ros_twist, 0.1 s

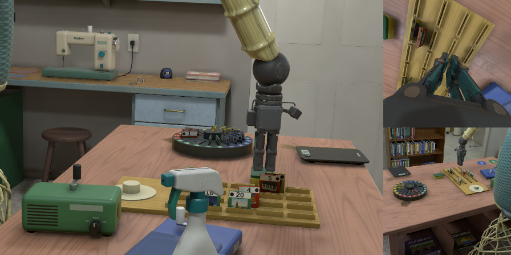R 718 -544 880, 0 0 -100, -40 -92 0, 8. Base. Camera -17 -1784 1271, 39 90 -21, 92 -39 4

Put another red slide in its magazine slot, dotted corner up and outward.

twist: {linear: {x: -0.008, y: -0.054, z: -0.021}, angular: {x: -0.04, y: -0.03, z: 0.16}}
gripper: {position: 0.009}
cmd_vel: {linear: {x: 0.000, y: 0.000}, angular: {z: 0.00}}
